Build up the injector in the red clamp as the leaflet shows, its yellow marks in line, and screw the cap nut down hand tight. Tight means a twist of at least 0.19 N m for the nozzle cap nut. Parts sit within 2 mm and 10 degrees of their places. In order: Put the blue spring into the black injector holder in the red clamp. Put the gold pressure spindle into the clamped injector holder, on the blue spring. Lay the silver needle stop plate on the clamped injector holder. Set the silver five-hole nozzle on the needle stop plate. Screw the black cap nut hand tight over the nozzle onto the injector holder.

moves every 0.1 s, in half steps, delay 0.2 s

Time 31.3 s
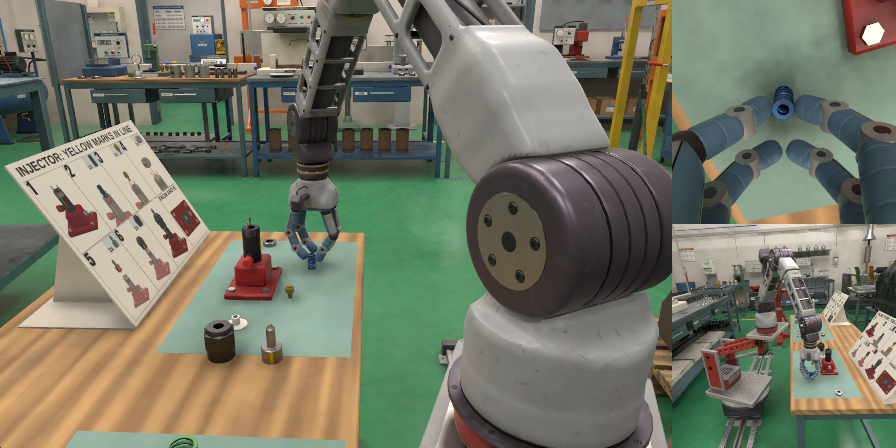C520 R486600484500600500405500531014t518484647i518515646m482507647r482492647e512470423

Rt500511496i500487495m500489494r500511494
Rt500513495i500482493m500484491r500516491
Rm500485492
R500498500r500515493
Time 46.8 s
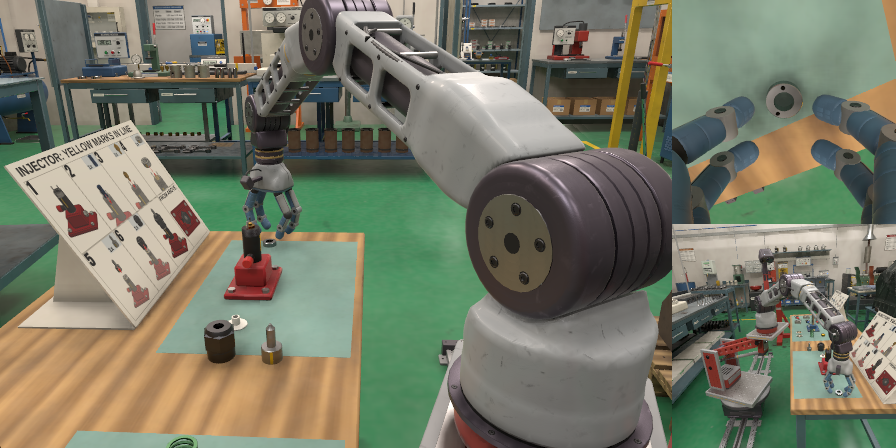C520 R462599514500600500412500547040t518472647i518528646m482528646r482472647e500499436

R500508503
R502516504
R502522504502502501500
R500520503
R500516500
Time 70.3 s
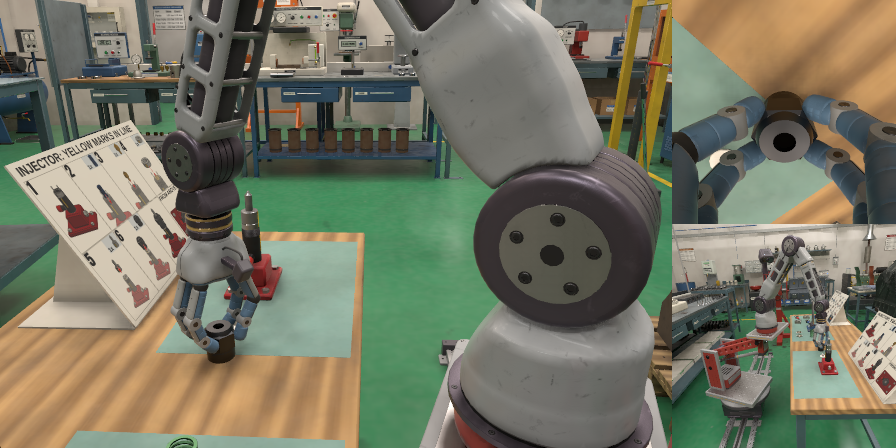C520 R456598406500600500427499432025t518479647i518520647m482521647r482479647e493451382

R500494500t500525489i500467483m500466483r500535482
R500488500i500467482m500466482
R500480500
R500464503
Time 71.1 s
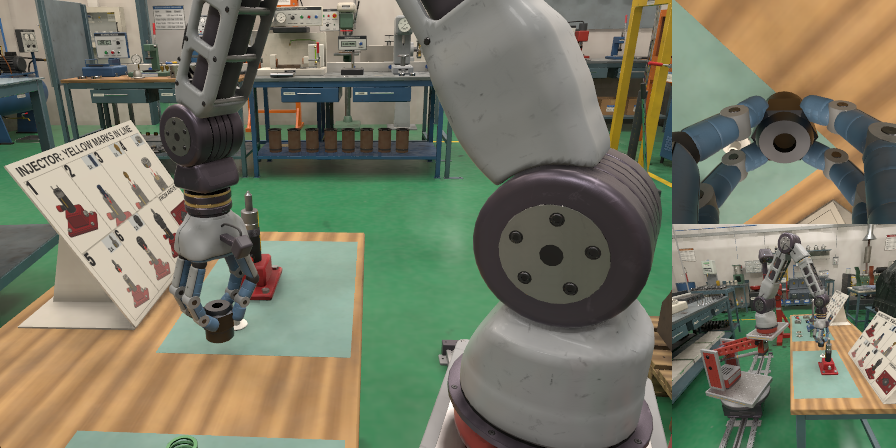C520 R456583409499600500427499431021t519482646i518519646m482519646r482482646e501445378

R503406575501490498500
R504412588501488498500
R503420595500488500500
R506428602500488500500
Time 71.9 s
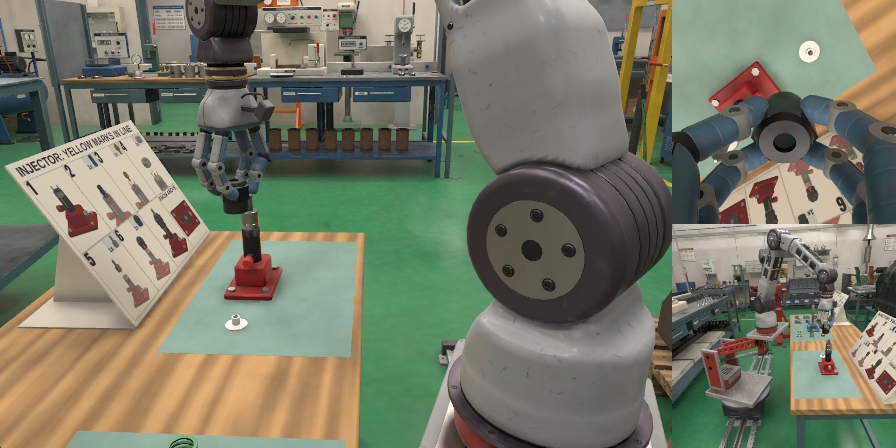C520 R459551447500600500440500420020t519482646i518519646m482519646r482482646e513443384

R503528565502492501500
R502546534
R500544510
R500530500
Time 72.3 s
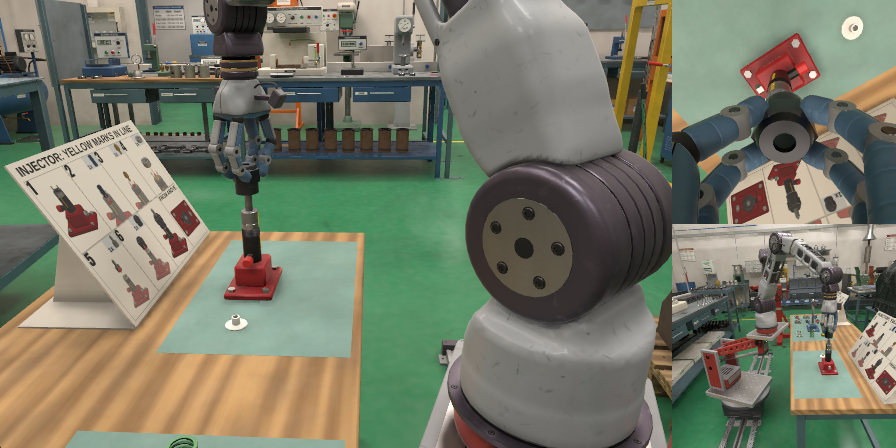C520 R459557462500600500445500416020t519482646i518519646m482519646r482482646e510449394

R500512497
R500502500
hold
R500498500
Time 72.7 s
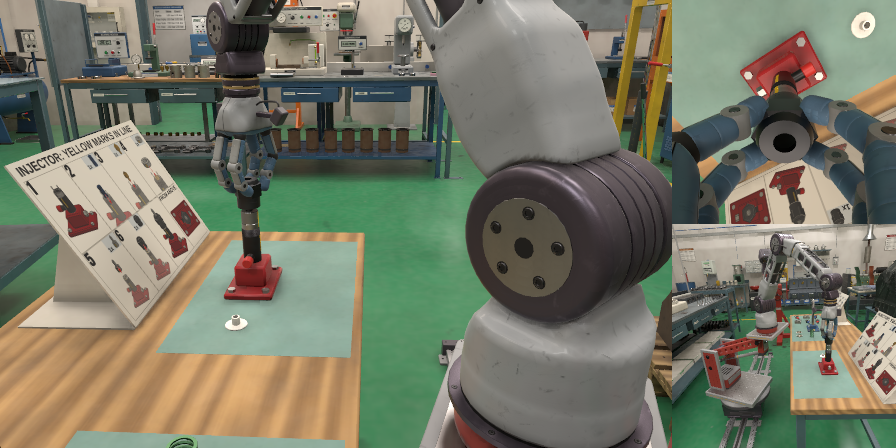C520 R459560462500600500445500416020t519482646i518519646m482519646r482482646e508450396

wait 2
R500504500
R500508500500500497500
R500516500
R500522500500500500500
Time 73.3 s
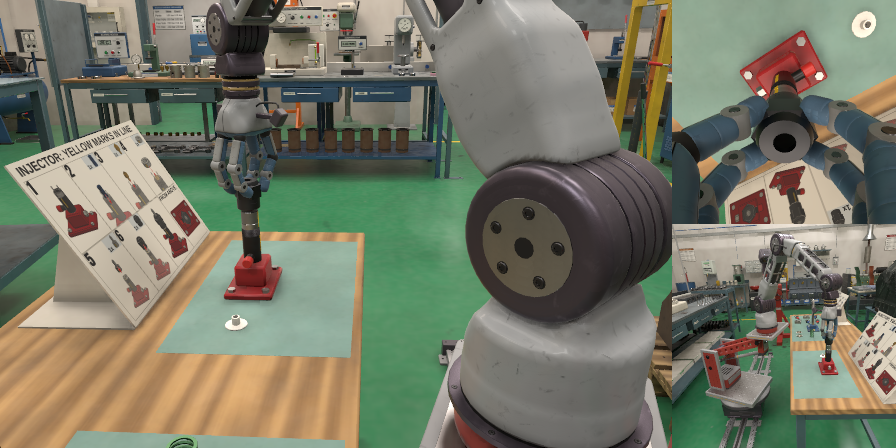C520 R459560462501600500445500416020t519482646i518519646m482519646r482482646e508450396

R500526500
R500524500i501467482m501467483r501533483
R500520500
R500514500
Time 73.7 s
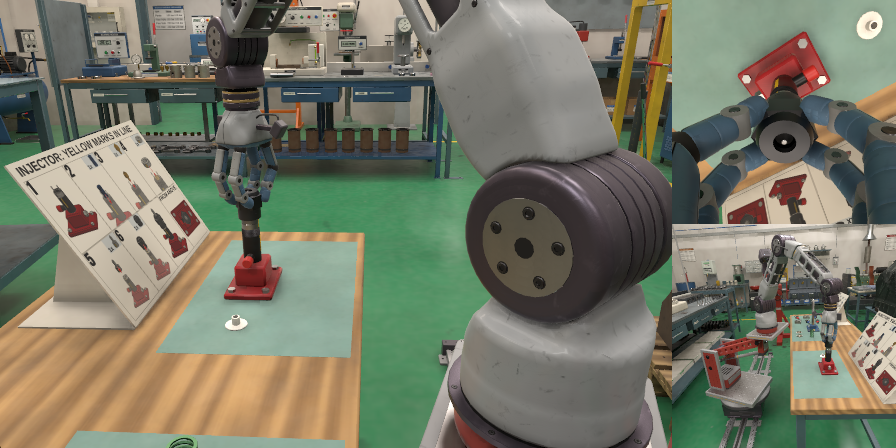C520 R459566461501600500445500416020t519482646i518519646m482519646r482482646e507452398

R500508500
R501504498
Rt499523488i501467482m501467483r501533483
Ri501467482m501467483r501533483
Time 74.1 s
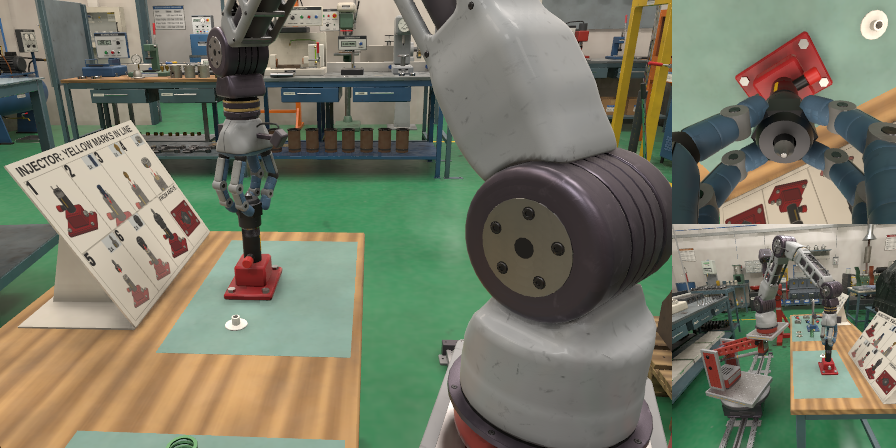C520 R459568461501600500445500416020t519482646i518519646m482519646r482482646e506453399

Ri501467482m501467483r501533483
Rt499523489i501467482m501466483r501533483
Ri501467482m501466483r501533483
Ri501467482m501466483r501533483
R500500503500500503500i501467482m501466483r501533483
Ri501467482m501466483r501533483
R500500500i501467482m501466483r501533483
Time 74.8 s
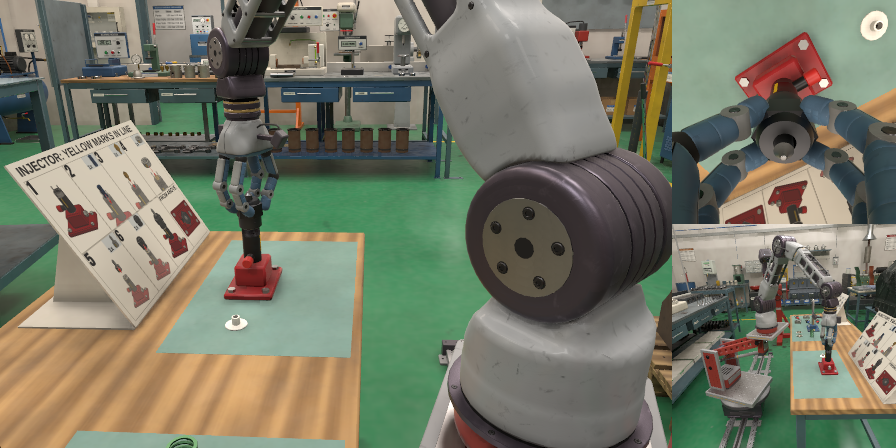C520 R459568461500600500445500416020t519483646i518519646m482519646r482482646e506453399

R498502499i501467482m501466483r502533483
R500504500i502467482m502466483r502533483
R500506500i502467482m502466483r502533483
R500506500i502467482m502466483r502533483
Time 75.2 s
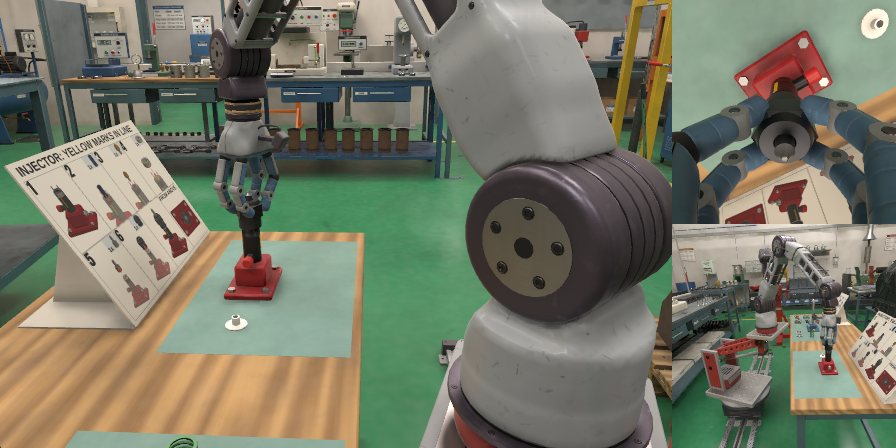C520 R459569462499600500445500416020t519483646i518519646m482519646r482482646e506453399

R500506500i502466482m502466483r502533483
R500504500i502466482m502466483r502533483
Ri502467482m502466483r502533483
Ri502467482m502466483r502533483
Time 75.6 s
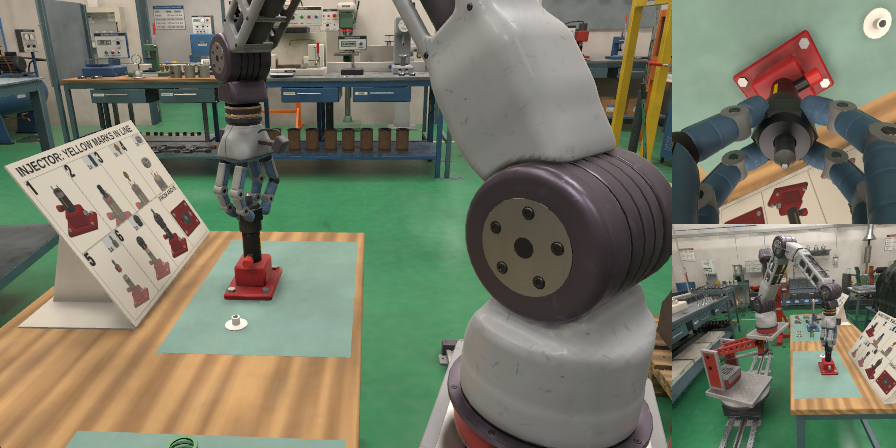C520 R459571462499600500445500416020t519483646i518519646m482519646r482482646e506453400

Ri502467482m502466483r502533483
Ri502467483m502467483r502533484
R500500500500508500500i502467483m502467483r502533484
R500500500500548500500i502467482m502467483r502533483
R500500500499592502500i502467482m502466483r502533483
R500500500499612502500i502467483m502466483r502533484
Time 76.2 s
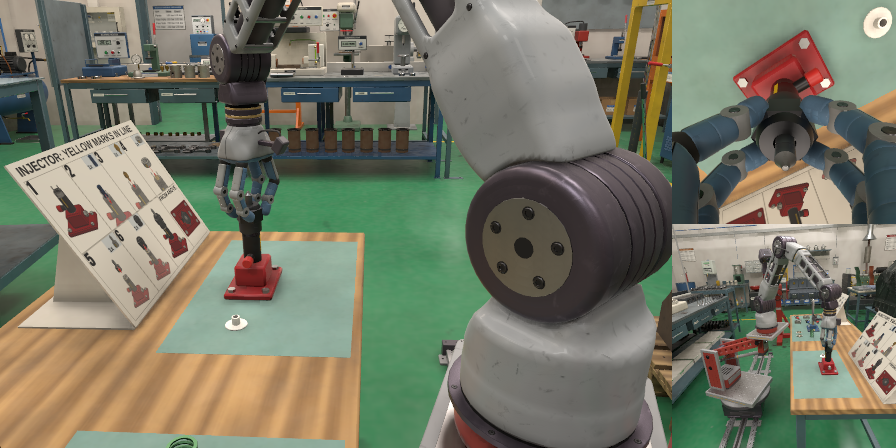C520 R459571462500600500440500420020t519483646i518519646m482519646r482482646e506454400

R500500500499616502500i502467483m502466483r502533484
R500500500500618500500i502467483m502466483r502533484
R500500500500618500500i502467483m502466483r502533484
R500500500499618502500i502467483m502466483r502533484
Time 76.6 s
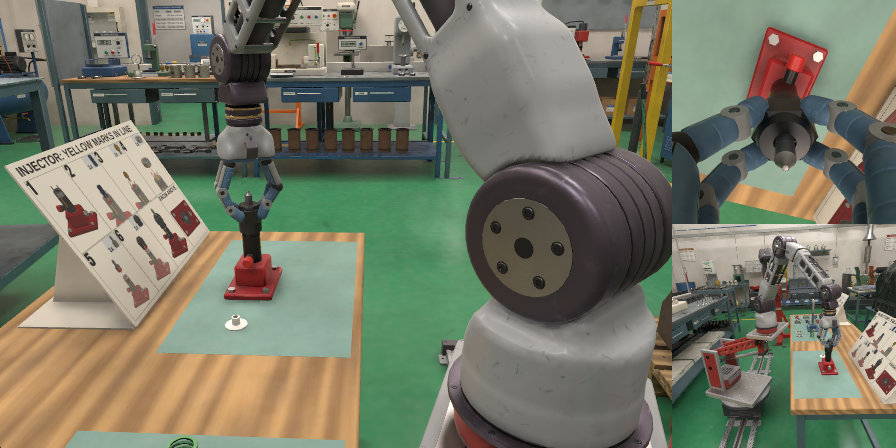C520 R459571462499600501400499490020t519483646i518519646m482519646r482482646e506453399

R500500500499618502500i502467483m502466483r502533484
R500500500499618502500i502467483m502466483r502533484
R500500500499616502500i502467483m502466483r502533484
R502500501499616502500i502467483m502466483r502533484
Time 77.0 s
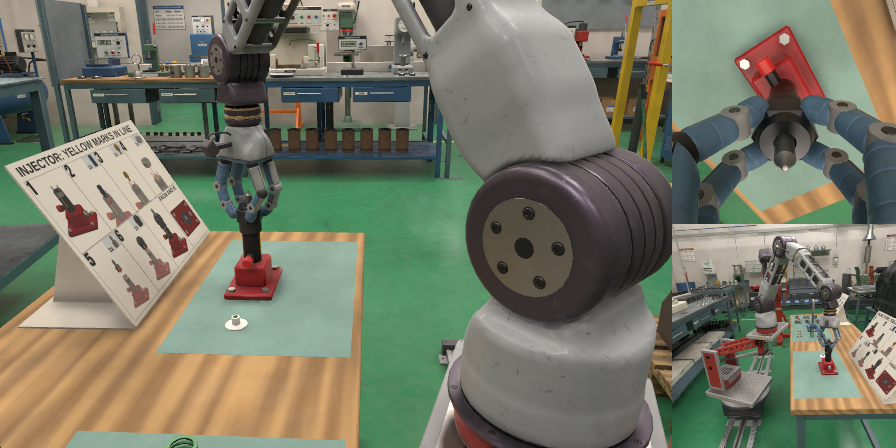C520 R459571461500600501429500571020t519483646i518519646m482519646r482482646e505454399

R502500501500618500500i502467483m502466483r502533484
R502500501500618500500i502467483m502466483r502533484
R502500501499618502500i502467483m502466483r502533484
R502500501499618502500i502467483m502466483r502533484
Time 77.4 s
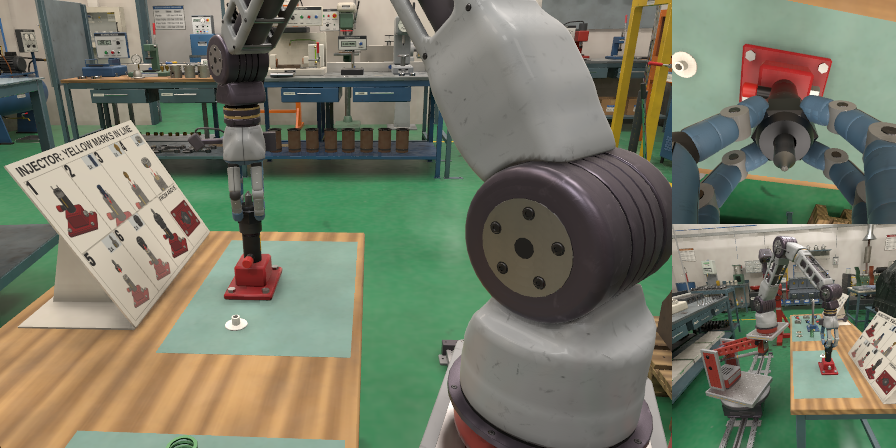C520 R459571462501600500519499598020t519483646i518519646m482519646r482482646e505454400

R502500501500618500500t498523489i502467482m502467483r502533483
R502500501500616500500i502467482m502467483r502533483
R503500500500616500500i502467482m502467483r502533483
R503500500500618500500i502467482m502467483r502533483
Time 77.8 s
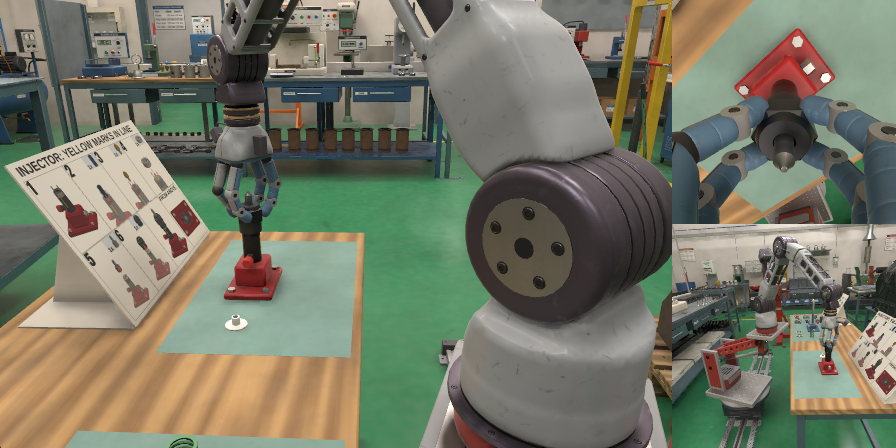C520 R459571462501600500582499557020t519482646i518519646m482519646r482482646e505454400

R503500500500618500500i502467483m502467483r502533484
R503500500499618502500i502467482m502467483r502533483
R501500498499610502500i502467482m502467483r502533483
R501500498500568500500i502467482m502467483r502533483
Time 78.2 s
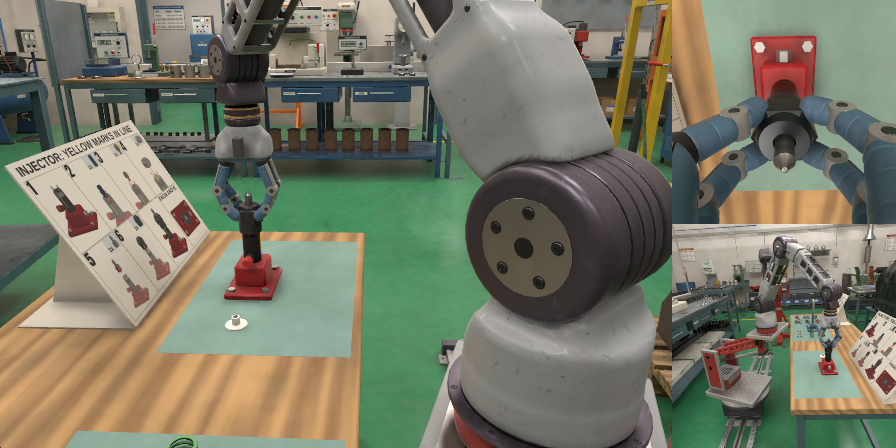C520 R459571462500600499596499473020t518482646i518519646m482519646r482482646e505454400

R501500498501524498500i502467482m502467483r502533483
Ri502467482m502467483r502533483
Ri502467482m502467483r502533483
Rt499518492i502474488m502474489r502526489
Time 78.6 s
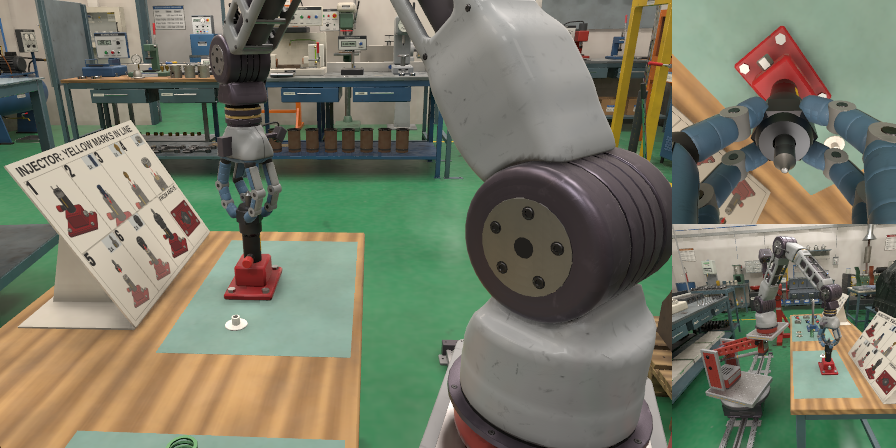C520 R459571462500600499577500436020t518482646i518519646m482519646r482482646e505454400

Rt500506498i501491497m501491497r501509497
Rt500499500i500500501m500500501r500500501
Ri500501500m500501500r500500499
R500502500r500500499
Rt500500499i500501499m500501499r500500499
R500502500500492500500t500498500i500502500m500503500r500498500
R500500500500452500500t500493500i500507500m500507500r500493500
R500500500500408500500t500490500i500511500m500509500r500490500
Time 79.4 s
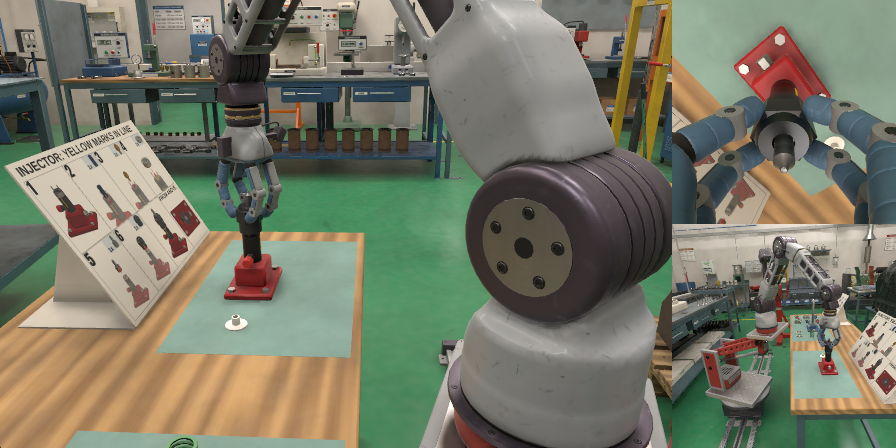C520 R459571462500600499579500439027t519479646i518522646m482522646r482478646e505454400

R500500500500388500500t500492500i500508500m500507500r500492500
R500500500500384500500t500497500i500503500m500503500r500497500
R500500500500384500500
R500500500502384501500
